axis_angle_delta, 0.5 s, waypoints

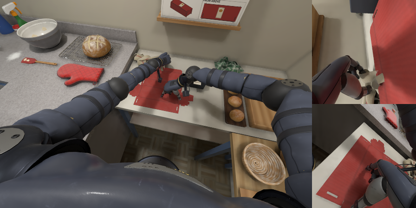R 531 23 28, 0 -10 -99, 2 99 -10, 70, tips 15 -12 123, 15 103 125, 6 43 75, -10 40 66, -22 39 60. L 821 128 43, 71 33 -62, -52 84 -16, 18, tips 15 -24 125, 15 -71 126, 6 -43 74, -10 -40 66, -22 -39 59. Base. Camera 116 16 634, 49 12 -86, 23 -97 0

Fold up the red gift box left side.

right position: 1.3 0.7 -1.4; rotation: -0.01 -0.47 0.88 0.3; gripper: 7.1; thumb: 0.0 0.0 0.0; index: -0.1 0.3 -0.1; middle: 0.0 0.0 0.0; ring: 0.0 0.0 0.0; little: 0.0 0.0 0.0
left position: 0.0 -0.1 0.0; gripper: 1.8; thumb: 0.0 0.0 0.0; index: 0.0 0.0 0.0; middle: 0.0 -0.1 -0.1; ring: 0.0 0.0 0.0; little: 0.0 0.0 0.0
base: 0.0 0.0 0.0
